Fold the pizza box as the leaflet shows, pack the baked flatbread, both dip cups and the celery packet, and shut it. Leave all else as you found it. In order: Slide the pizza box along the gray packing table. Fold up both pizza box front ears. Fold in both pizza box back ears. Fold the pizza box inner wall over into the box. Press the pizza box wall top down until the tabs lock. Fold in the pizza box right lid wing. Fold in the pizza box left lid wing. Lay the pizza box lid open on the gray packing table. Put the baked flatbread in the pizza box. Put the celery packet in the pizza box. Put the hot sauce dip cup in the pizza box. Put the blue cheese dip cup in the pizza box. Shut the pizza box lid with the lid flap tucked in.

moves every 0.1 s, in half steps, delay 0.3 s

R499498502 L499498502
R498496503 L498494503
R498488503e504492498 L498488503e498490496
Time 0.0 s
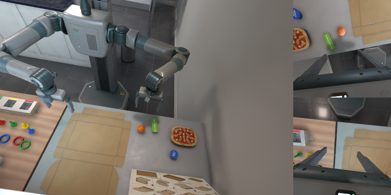C553 R399707368500600500599500483128e325650411 L527707380500600500401500517128e574652450

R498478503e503482500 L498476503e498480496
R499464502e504468498 L499464502e498466496
R500454503e504458498 L499452502e498456496
R500442503e504446498 L499442502e498446496
R499434504e504440498 L498432503e498440496
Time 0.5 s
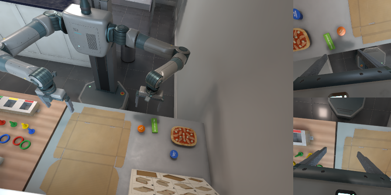C553 R399705368500600500599500484128e325648411 L527705380500600500401500517128e574651450

R498428503e504436498 L498426503e498438496
R498428503e504436498 L498428503e498438496
R499434502e504440498 L499434502e498440496
R499436502e504440498 L499436502e498440496
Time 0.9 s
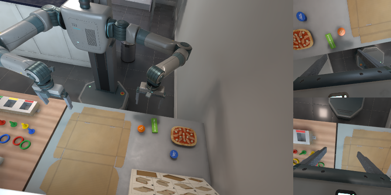C553 R399696368500600500599500484128e326640410 L527696380500600500401500517128e574643450

R499438502e504442498 L499438502e498440496
R499438502e503442500 L498438503e498440496
R498442503e503446500 L498442503e498444496
R498450503e503452500 L498448503e498450496
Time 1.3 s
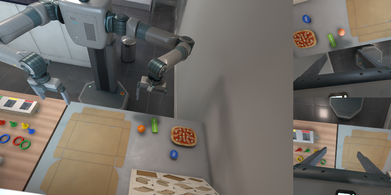C553 R399685368500600500599500484128e326629410 L527685380500600500401500517128e574632450

R498456503e503458500 L499454502e499456494
R499452502e504456498 L499450502e498454496
R499446502e504450498 L499446502e498450496
R498438503e504444498 L498438503e498444496
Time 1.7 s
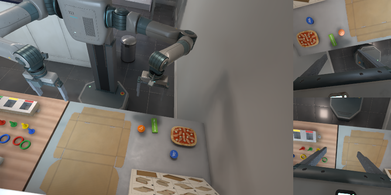C553 R399676368500600500599500484128e326620411 L527676380500600500401500517128e574623450

R498440503e504442498 L499438504e498442496
R498438503e504442498 L499438504e498440496
R498440503e504442498 L498440503e498440496
R500438503e504442498 L498438503e498440496
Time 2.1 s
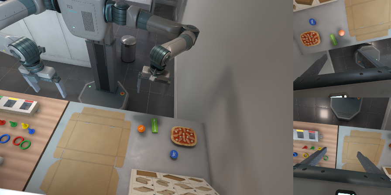C553 R399667368500600500599500484128e326612410 L527667380500600500401500517128e574615450

R499438504e504442498 L498438503e498440496
R498438503e504442498 L498436503e498440496
R498444503e504444498 L499442502e498442496
R498452503e504450498 L499450502e498444496
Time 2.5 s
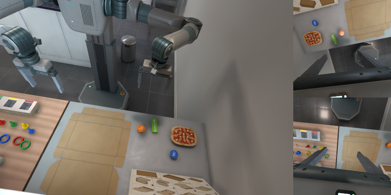C553 R399657368500600500599500484128e325602411 L527657380500600500401500517128e574605450

R498464503e504462498 L499462502e498456496
R498476503e504476498 L498474503e497472495
hold
hold
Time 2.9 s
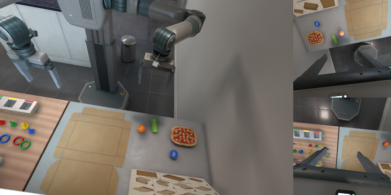C553 R399648368500600500599500484128e325592411 L527648380500600500401500517128e574595450

hold
hold
B502499506
B505498518
B510496534
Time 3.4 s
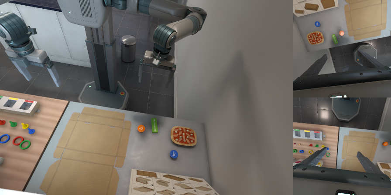C553 R399647368500600500599500484128e325589411 L527647380500600500401500517128e574591450

B514494548
B518492559
B520492568
R498496503 B522492574
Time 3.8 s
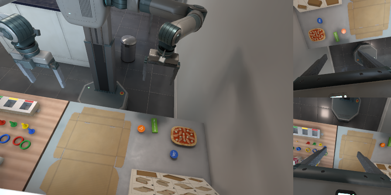C553 R407646365500600500599500490128e329589404 L534646385500600500401500510128e576591455

B522491577
B522491576
B520492571
B518493562
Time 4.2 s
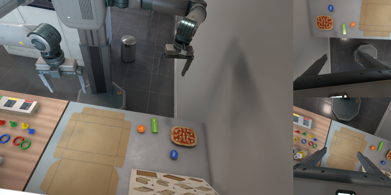C553 R434646357500600500600500510128e348589382 L554646402500600500400500490128e581591478

B515494551
R496498502 B511495538
B507497523
hold
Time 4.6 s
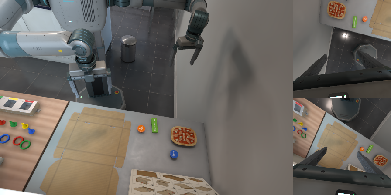C553 R461646356500600500596500529128e373589363 L570647422500600500404500471128e582591504

hold
hold
hold
hold
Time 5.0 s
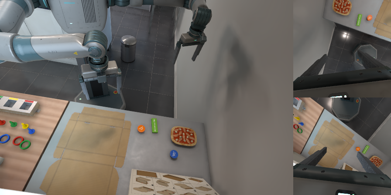C553 R468646356500600500594500534128e384589357 L574646429500600500406500466128e581591513

hold
hold
hold
hold
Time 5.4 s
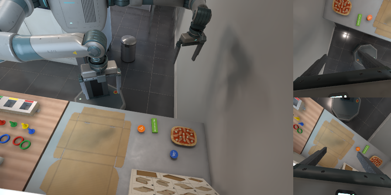C553 R468646356500600500594500534128e383589357 L574646429500600500406500466128e581591513

hold
R499500502
R502504501500500497500
R506508502501500496500
R509512505502498491500
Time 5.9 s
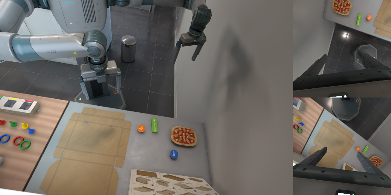C553 R468646356500600500594500534128e383589357 L574646429500600500406500466128e581591513

R513516505503498490500
R519520505503498487500
R523524506504498485500
R528528507505498481500
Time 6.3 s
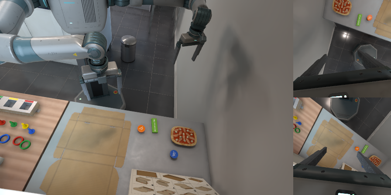C553 R470648356503600501594497534128e383590357 L574646429500600500406500466128e581591513

R531532506506498479500e490552500
R535534507506498477500e492560501
R538536507505500474500
R539538508505500471500
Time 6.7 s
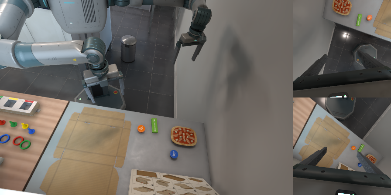C553 R474652357511599503593488535128e382595356 L574646429500600500406500466128e581591513

R542538508505500468500
R545538507505500468500e481574508
R548536507504500465500e481578511
R546536506506502464500e478588516
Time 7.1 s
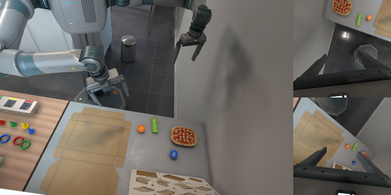C553 R481659358526596507590474535128e379604356 L574646429500600500406500466128e581592513

R545534505505502461500e474588517
R542532502504504460500e470592522
R541528499500506457500e467592525
R536524496502508456500e464594530
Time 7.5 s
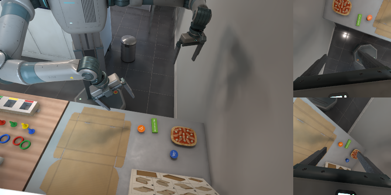C553 R489665359544589509583456534128e376616358 L574646429500600500406500466128e581591513

R531522493500510454500e460596535
R526518490499510453500e458596541
R518514486496512454500e456596547
R509512482496514454500e454596553
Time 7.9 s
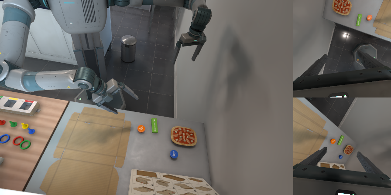C553 R496670358564576509571437531128e370631362 L574646429500600500406500466128e581591513

R500510480493516454500e451594556
R489508479491518453500e448594563
R477506474489520453500e444590568
R465502473485520455500e442588574
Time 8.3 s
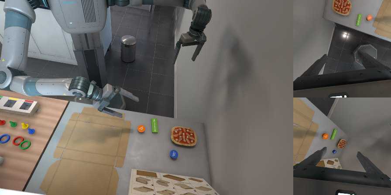C553 R500673356582557503554421528128e363647369 L574646429500600500406500466128e581591513

R451498469476522456500
R439488465463522456500
R430474466441522459500
R431452471413518465500
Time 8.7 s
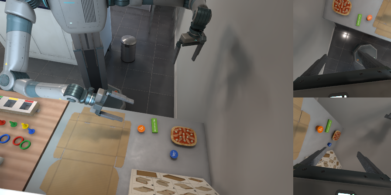C553 R496674351594534490535411529128e353662379 L574646429500600500406500466128e581591513

R443432488389512477500
R462418506371506486500
R482412526362502494500
R496414548356498499500
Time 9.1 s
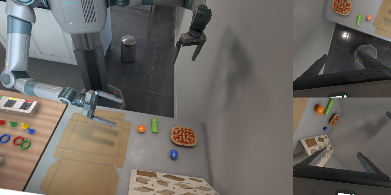C553 R486670346596506473521420556128e342673392 L574646429500600500406500466128e581591513

R505420565355496501500
R509432583354494502500
R507448595353492499500
R504468605353488499500e504468465
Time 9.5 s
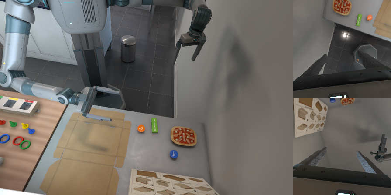C553 R483656350596482477520484597128e338673393 L574646429500600500406500466128e581591513

R502488611354486498500e504466465
R497508614358482496500e504464465
R490530614360478494500e504462465
R481550609364472492500
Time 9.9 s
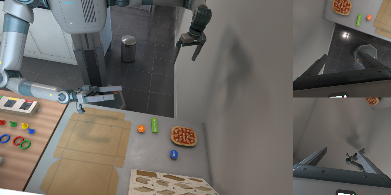C553 R484648365596473502515562577128e337668388 L574646429500600500406500466128e581591513

R472570600367468492500
R464586588372464491500
R456600572375460491500
R447610558381456493500
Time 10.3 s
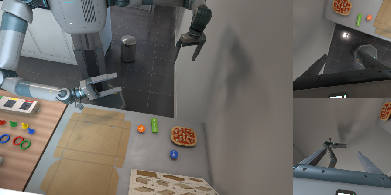C553 R483653384593484533513599510128e337662382 L574646429500600500406500466128e581591513

R438618540385452494500
R432620523391450496500
R425620505397448498500e501464476
R420618488403446500500e502466478
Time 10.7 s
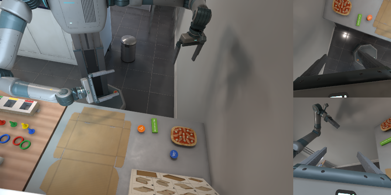C553 R476670396583512554523581447128e337656378 L574646429500600500406500466128e581591513

R414616473409446503500e502470481
R414608458414444506500e503468480
R411600448420444508500
R412588437426446510500
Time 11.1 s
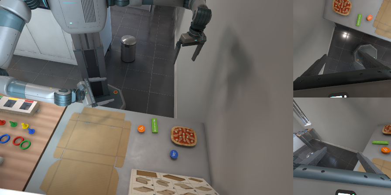C553 R464690396566546559545540420128e336650374 L574646429500600500406500466128e581591513

R410578430432448513500e501468483
R414566422436450513500e501472486
R413556419442452516500e503476487
R419546419448454518500e503476487
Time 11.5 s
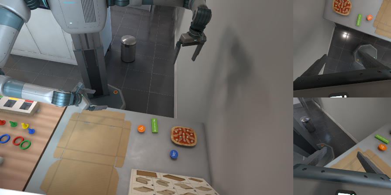C553 R450707388547573550569506427128e336644371 L574646429500600500406500466128e581591513

R423538420452458519500e503476487
R429528422457460520500e504478488
R432520424461464518500e503480490
R437514431465466518500e502482491
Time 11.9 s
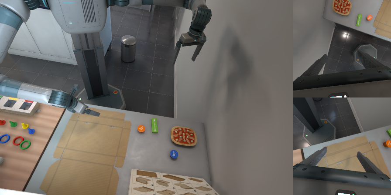C553 R436716374528590533586492450128e335640369 L574646429500600500406500466128e581591513

R444508436469470517500e501484493
R450504443474474517500e502488494
R457502448476478514500
R462498455480482512500
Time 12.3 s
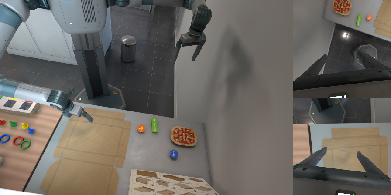C553 R426720362513598516595492471128e335636367 L574646429500600500406500466128e581591513

R468498463484486510500
R475498473488490509500
R482498481492492507500
hold
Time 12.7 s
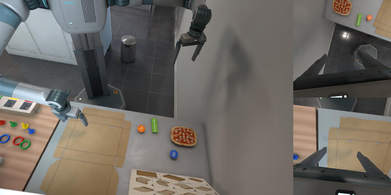C553 R419720353504600505599497484128e335634366 L574646429500600500406500466128e581591513

R494496495
hold
hold
hold
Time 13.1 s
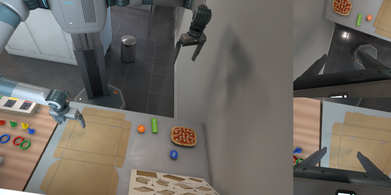C553 R416720350500600500599500489128e335633365 L574646429500600500406500466128e581591513

hold
hold
R496498502
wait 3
L489506491499498502500
R498500503500500500494 L479516481496496502490
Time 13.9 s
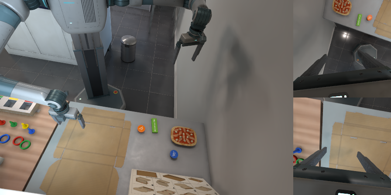C553 R416720350500600500599500489128e335633365 L574646429500600500406500466128e581591513

L460534461493490505500
R499502502500500500493 L443548443489484507480
R497502500 L425562426487478510500
R497504500500500500490 L416572416483472512489
L411576410480468515500
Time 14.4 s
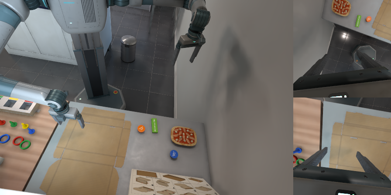C553 R416720350500600500599500489122e334633365 L572649426499600498407498464118e581592511

R498504503498500499487 L408578410478466516488
R499506502 L409576409476466517500e498530445
R498508503498500499486 L409576409476468517488e496532441
R497508500500500500500 L409576409476468517500
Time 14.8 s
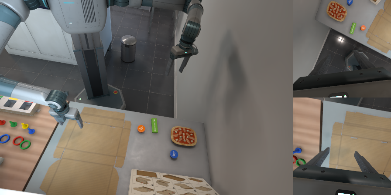C553 R416721350500600500599500489105e335633365 L559660413493599490413489451096e581595503

R497508500500500500486 L409576409478468516489
R497508500 L410576407478466516500
R499508502500500500486 L412576408478466516488
R499508502 L412576408476466517500
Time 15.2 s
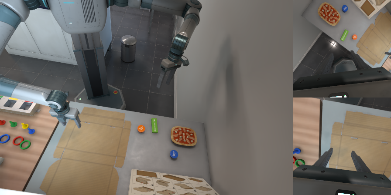C553 R416722350500600500599500489078e335634366 L545673398487596476426475438072e581601494

R499508502500500500486 L411576410476468517489
R498508503 L411574410478468516500e466574423
R498508503500500500487 L411574410478468516488
R496508502 L412574408478466516500
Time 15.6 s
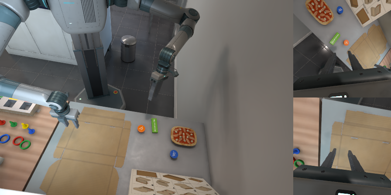C553 R416724350500600500599500489050e335634366 L530687382485591462441461429049e578610483

R497508500500500500491 L413576409478466516489
R499506502 L413574409478466516500
R499506502498500499494 L415574411478466516493
R500504503 L417574412479468514500e412618444
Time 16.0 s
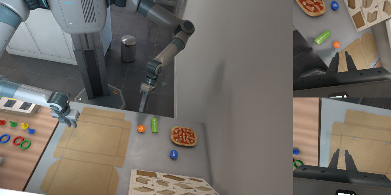C553 R416725350500600500599500489023e335635366 L516700367484585449459448425026e572623471

R499504502498500499494 L418574413480470512495e404612445
R499502502500500500500 L423568417484476510500
R499502502 L430562425487482507500
L446548442492488504500
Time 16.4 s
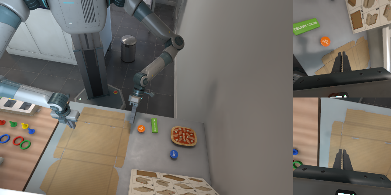C553 R416727350500600500599500489006e335636367 L502712352487577437479436426005e560643461

R500500503 L464534462
L480516480
hold
hold
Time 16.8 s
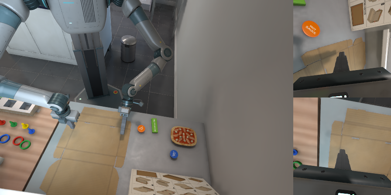C553 R416727350500600500599500489000e335636367 L489723339491572431491430429000e545657453

L502498501
hold
hold
hold
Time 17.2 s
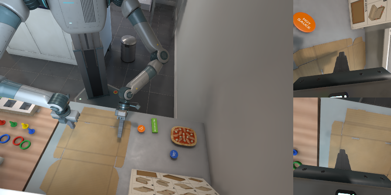C553 R416728350500600500599500489000e335636367 L487726336492571430492430429000e541659451

hold
R502498501 L502496504
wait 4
R500506503 L499506502
R500518503 L499518502
R500536503 L500536503499500502500e487514500
R500548503 L500550503e483518499
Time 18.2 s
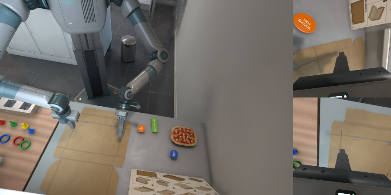C553 R416728350500600500599500489000e336636367 L487725337492571430492430429000e542659451

R500550503 L500552503e480520500
R500544503 L499546502e480520500
R499532502 L499534502e483516499
R499526502 L500526503e486512499
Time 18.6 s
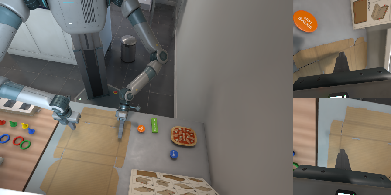C553 R416732350500600500599500489000e337639367 L488730337492571430492429430000e540661452

R500518503 L500518503e490508497
R500518503 L500518503e490506497
Le492504497
L500518503
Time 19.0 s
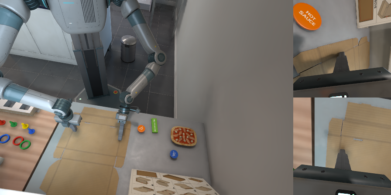C553 R416738350500600500599500489000e338642368 L487736336491570429492429430000e538664452

hold
hold
R499514504 L499512504
R498510506 L498508509
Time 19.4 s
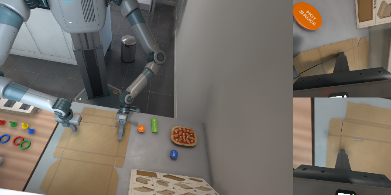C553 R416738350500600499599500489000e339642369 L487737337491569428492428431000e537664452

R499508512 L497508513
R499508517 L498508519503498500500
R499508527 L499508527
R499508537 L499508537
R500508546 L501510544e515500520
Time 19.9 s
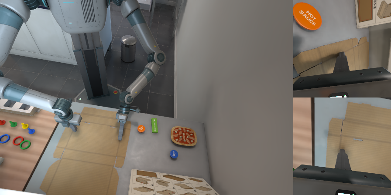C553 R416738350500600500599500489000e338642369 L487736337492569429492428431000e537665453

R502510550503500500500 L502510550
R501510551 L502510552
R502510555 L502510555504502501500
R502508560 L502510560
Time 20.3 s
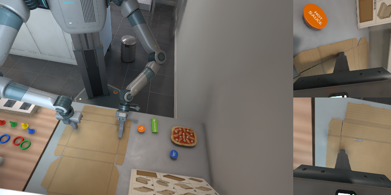C553 R416738355500600499599500489000e337642369 L487736341492569428492428431000e539666456

R502508565 L501510564
R503508568 L503510568
R503508568500502500500 L501510570e521502542
R503508568 L503510571e522498540
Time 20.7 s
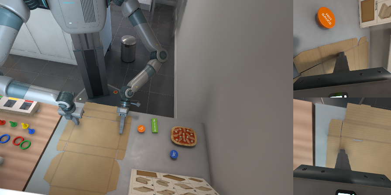C553 R417738362500600500599500489000e336644370 L488736349492569428492428431000e542666462

R501508567 L503510571
R501510570 L503510571
R501508570 L501510570
R503508568 L503510568
